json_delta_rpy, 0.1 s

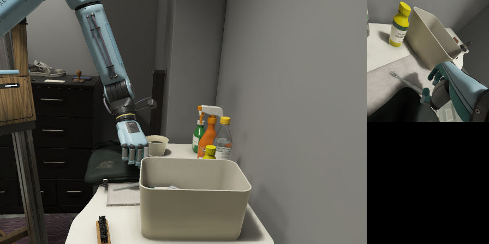R 569 315 789, 0 0 -100, 93 -36 0, 13, tips 17 27 107, 18 66 107, 6 43 74, -9 41 66, -21 39 59. Camera 1139 -286 1166, -55 79 -27, 81 59 8

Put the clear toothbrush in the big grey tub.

{"arm": {"position": {"x": -0.1, "y": -0.1, "z": -7.0}, "rotation": {"roll": 0.0, "pitch": 0.0, "yaw": -0.3}}}
